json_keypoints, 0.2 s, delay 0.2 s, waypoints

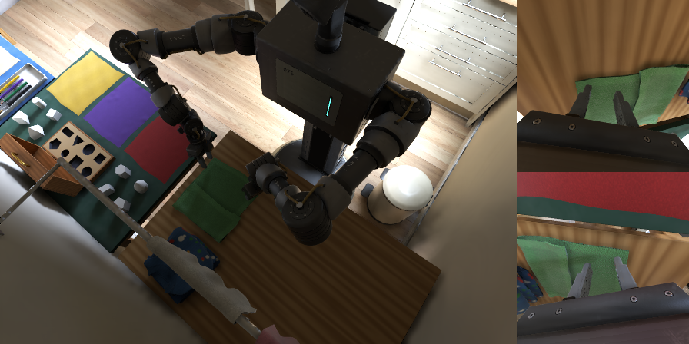R 395 -271 835, 19 23 -95, -93 -26 -25, 40. L 398 -35 837, 19 -23 -95, 93 -28 26, 40. Base. Camera 618 267 1949, -25 -28 -93, -60 79 -8
{"right": {"points": [372.2, -298.5, 949.3, 423.2, -263.2, 842.4, 367.4, -278.9, 827.3]}, "left": {"points": [374.2, -7.2, 951.1, 425.4, -42.9, 844.4, 369.7, -26.3, 829.0]}, "base": [0.0, 0.0, 0.000]}

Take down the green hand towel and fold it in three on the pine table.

{"right": {"points": [358.5, -267.9, 947.0, 400.0, -257.4, 830.9, 340.6, -262.1, 824.7]}, "left": {"points": [357.0, -38.7, 948.0, 399.6, -49.3, 832.3, 340.2, -43.4, 825.5]}, "base": [0.1, 0.0, -0.001]}
